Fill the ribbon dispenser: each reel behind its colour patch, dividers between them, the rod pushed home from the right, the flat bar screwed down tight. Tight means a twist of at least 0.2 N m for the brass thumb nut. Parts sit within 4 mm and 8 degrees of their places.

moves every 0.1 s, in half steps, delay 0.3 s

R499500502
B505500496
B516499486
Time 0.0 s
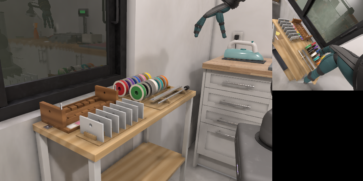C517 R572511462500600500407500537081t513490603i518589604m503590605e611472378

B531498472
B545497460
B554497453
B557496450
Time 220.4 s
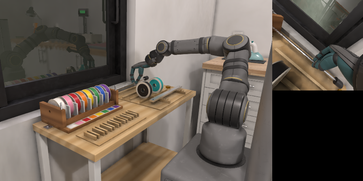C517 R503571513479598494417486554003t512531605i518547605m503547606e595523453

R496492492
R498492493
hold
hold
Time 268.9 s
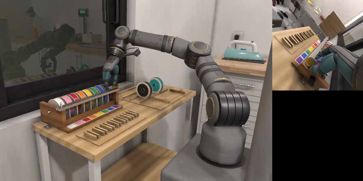C517 R479562461500600500449500414021t513516605i513562605m505536563e563530461

R534498486t507506500
R544498528t506509500
R537498553t504509499
R512498548t500502500
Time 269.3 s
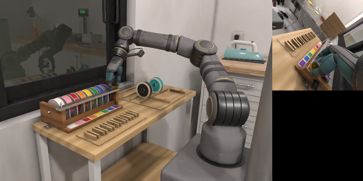C517 R484562459500600500449500414027t509510605i513562605m505536563e568529461

R485500529t498499500
R471500517t498498500
R467502522
R471502533i499497500
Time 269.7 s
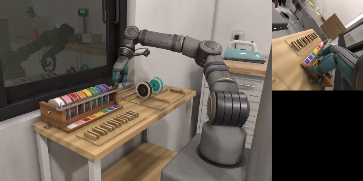C517 R488562464500600500449500414019t515519604i513563605m505536563e571529462

R467500515i499494500
R457500473i500492499
R463500450i500492499
R486500453i500498500
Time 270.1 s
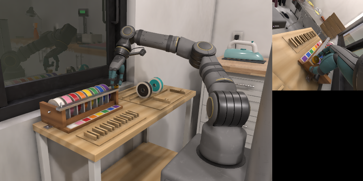C517 R484562466500600500449500414023t513517604i513568606m505536563e566531462

R515500471i500501500
R531498481
R533498478i500501500
R529498467t505503500
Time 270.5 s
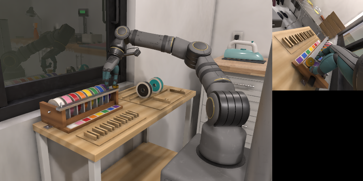C517 R479562462500600500449500414019t513516604i512560605m505536563e563530461

R533498485t506506500
R543498527t506508500
R537500553t503509500
R512500548t500502500
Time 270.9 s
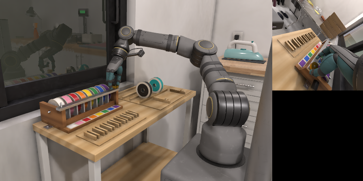C517 R484562459500600500449500414026t509511604i513562605m505536563e568529461

R487500528t498499500
R471500517
R467500522
R470500535
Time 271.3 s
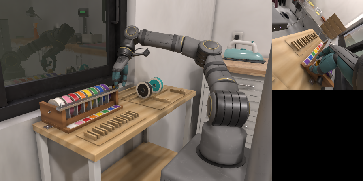C517 R489562463500600500449500414018t515519604i513562605m505536563e572529462

R467500515i499495500
R457502473i500493500
R463500450i501492499
R486500453i500498500
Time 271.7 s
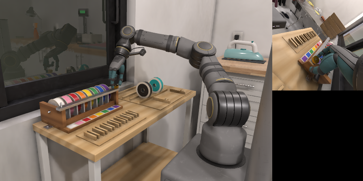C517 R484562466500600500449500414023t513517604i513568606m505536563e566531462

R515498471i500501500
R531500481
R533500478
R528500468t506503500
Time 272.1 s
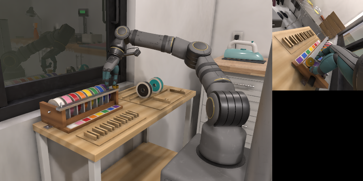C517 R479562462500600500449500414019t512517604i513560605m505536563e563530461

R533498485t507506500
R543498527t506508500
R538498551t504508500
R514500547t500502500
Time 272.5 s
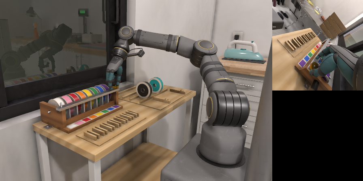C517 R484562459500600500449500414026t509511605i513562605m505536563e568529461

R486500530t498499500
R471500517
R467500522
R471500533
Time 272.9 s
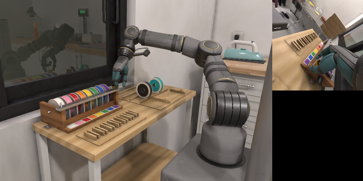C517 R489562463500600500449500414018t515518605i513562605m505536563e572529462

R467500515i499495499
R456500475i500492499
R462500449i500492499
R486500453i500498500
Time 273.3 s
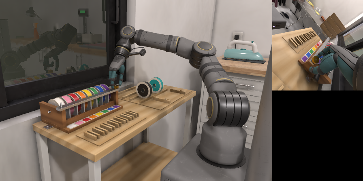C517 R484562467500600500449500414023t513517605i513568606m505536563e565531462

R515500471i500501501
R531500481
R533500478i500501500
R528498468t505503500
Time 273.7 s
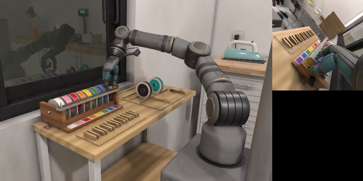C517 R479562462500600500449500414020t513516605i513560605m505536563e563530461

R533498485t507506500
R544498528t507509500
R538498551t504509499
R514500547t500502500
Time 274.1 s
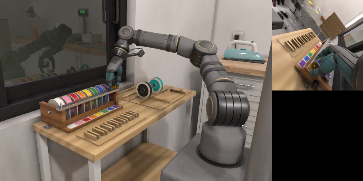C517 R484562459500600500449500414026t509510605i513562605m505536563e568529461

R487500528t498499500
R471500517
R467500522
R470502535t499499500
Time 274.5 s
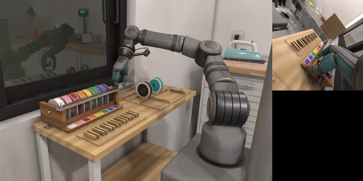C517 R489562463500600500449500414018t515519604i513562605m505536563e572529462

R466502517i499495500
R456500475i499492500
R462500449i500492499
R488498452i501498500
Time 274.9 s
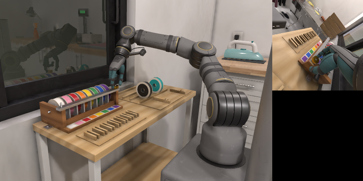C517 R484562466500600500449500414023t513517605i513568606m505536563e566531462

R515498471i501501500
R531500481i500502500
R530500491
R522500508t505503500
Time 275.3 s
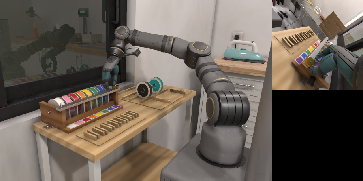C517 R479562462500600500449500414019t513516605i512560605m505536563e563530461

R515500517t507505500
Rt506506500
Rt501502500
R501500506t499500500
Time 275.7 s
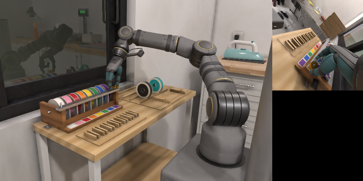C517 R483562460500600500449500414024t509513605i513562605m505536563e567529461

hold
hold
hold
R500498500500514500500
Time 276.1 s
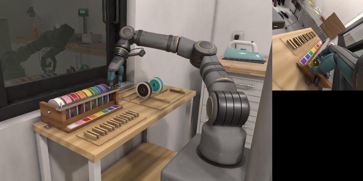C517 R484562462500600500449500414019t514517605i513562605m505536563e568530462

R500498500500528500500
R500498500500542500500
R500500500500544500500
R500500500500534500500
hold
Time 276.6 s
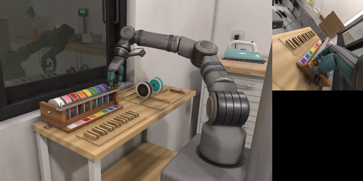C517 R484562462500600500444500417020t513517605i513562605m505536563e569529461

hold
hold
hold
hold
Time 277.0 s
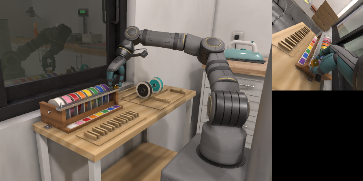C517 R484562462500600500429500429020t513517605i513562605m505536563e574526460

R499500502t500505500i500495500
hold
Rt500505500i500495500
Rt499504500i500495500
Rt499504500i500495500
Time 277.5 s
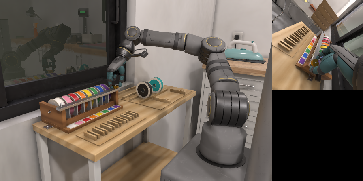C517 R484562462500600500428500430017t513519605i513560605m505536563e574526460

Rt500505499i501495499
Rt502518494i503483494m500500498
Rt503529488i505472487m500500497
Rt504532485i506469484
Rt504533485i506468484m500500497
Rm500500497
hold
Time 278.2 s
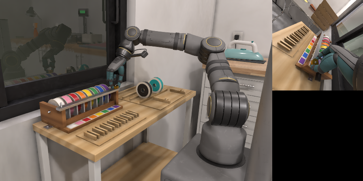C517 R484562462500600500428500430009t513524604i513555605m506536560e574526460

Rt504533484m500500497
hold
R500498500500506500500
R500498500500516500500m500500498
R500498500500526500500
R500500500500532500500
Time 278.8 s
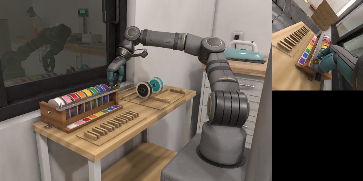C517 R484562462500600500428500430009t513524604i513554605m506537556e574526460

R500500500500534500500m500501499
R500500500500534500500
R499498502500534500500
R499498502500536500500
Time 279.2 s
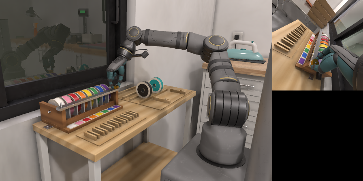C517 R484562462500600500421500438009t511524604i513554605m506537554e577524458

R499498502500536500500t510532484m500500499
R499500502500536500500
R499500502500536500500
R499498502500536500500t512533484
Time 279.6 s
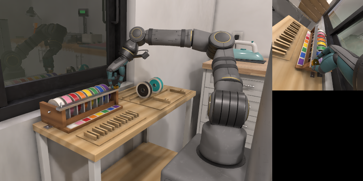C517 R484562462500600500411500454009t508525604i513554605m506538553e581520455

R499498502500536500500
R499498502500536500500
R499498502500536500500
R499500502500536500500t513533484i505470485
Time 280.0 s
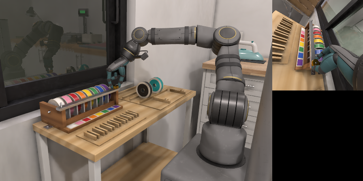C517 R484562462500600500404500471009t508524604i514554605m506537552e583515450

R499500502500536500500
R499498502500536500500t514534483e500470459
R500500500500536500500
R500498500500536500500t515534483i505470484
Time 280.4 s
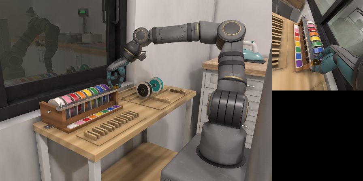C517 R484562462500600500401500490009t507524604i514553605m506537552e584511444

R500500500500530500500
hold
R500500500t512534483i506471485
hold
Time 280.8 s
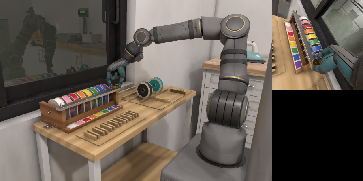C517 R484562462500600500400500508009t508524604i514553605m506537552e584506438

hold
hold
R500498497501510498500
R500498497501518498500
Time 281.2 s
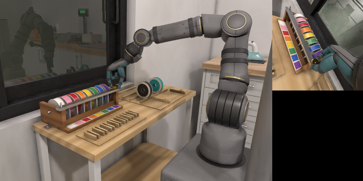C517 R484562462500600500401500517009t514524604i513554605m506537552e583504435

R500498497500526500500
R500498497500528500500
R500500497500530500500
R498500499500530500500
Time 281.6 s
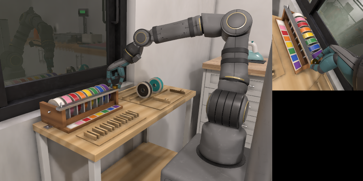C517 R484562462500600500402500520009t515524604i513554605m506537552e583503433

R498498499500530500500
R498498499500530500500
R498500499500530500500
R498500499500530500500
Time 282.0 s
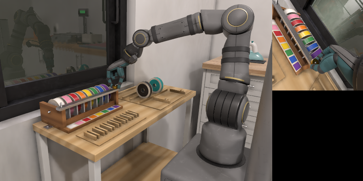C517 R484562462500600500406500535009t514524604i513554605m506537552e580500426

hold
hold
R500498500498506499500
hold
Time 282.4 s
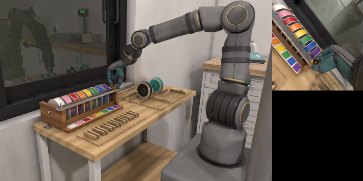C517 R484562462500600500413500549009t513524604i513554605m506537552e577498420

hold
R500500500500502500500
hold
hold
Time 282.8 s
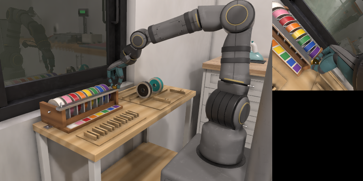C517 R484562462500600500415500553009t513524604i513554605m506537552e576497418

R500498500t508526489i505476490
R500496500t503509498i501491498
Rt500499500i500501500
R499492502t501499500i500501500
R500480503t501498500i500501500
R500466503t501498500i500501500
R503458503t500494500i500505500m500500502
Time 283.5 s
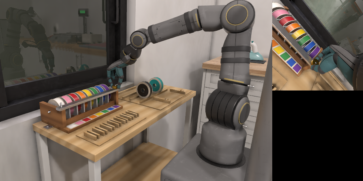C517 R484562462500600500415500553011t511523604i512556606m506537552e576497418

R503458503t500492500i500507500m500499505
R502470504t500494500i500505500m500499507
R500482503t500498500m500499506
Rm499500505
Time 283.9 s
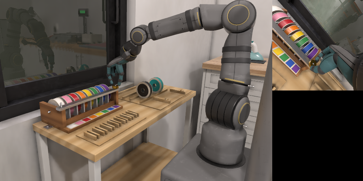C517 R484558462500600500416500554016t512520604i512558606m506537553e577497418

hold
hold
hold
R513500526e507504511
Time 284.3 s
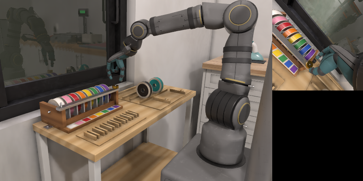C517 R484554462500600500416500554023t512515604i512563606m505536560e578497418

R527500553500502500500e511506519
R544500589e516510531
R556498612e517514542
R564498628500502500500e520518552
R567498633e522524562
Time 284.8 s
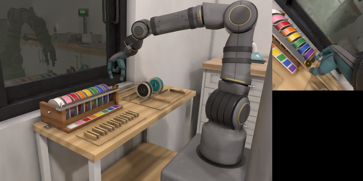C517 R485554465500600500416500554023t512515604i512564606m505536562e579498420

R569500638500504500500e522532569
R569500638
R571502639
R569502638501502498500
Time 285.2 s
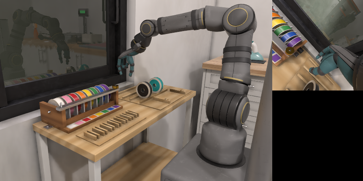C517 R494553483500600500416500555023t512515604i512564606m505536562e582500427

R569502638501504498500
R569502638
R569500638
R569502638500504500500
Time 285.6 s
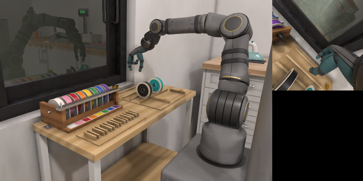C517 R505553505499600499417500556023t512515604i512564606m505536562e585507439

R569506638
R567518631
R551554600
R534592566501502498500
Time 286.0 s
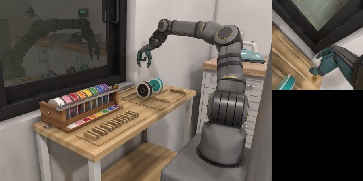C517 R515553527500600500418500557023t512515604i512564606m505536562e584517451

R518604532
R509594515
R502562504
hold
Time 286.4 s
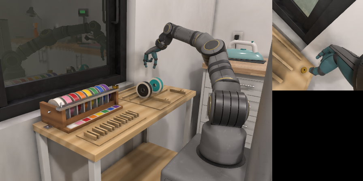C517 R524560544500600499418500558023t512515604i512564606m505536562e578529461

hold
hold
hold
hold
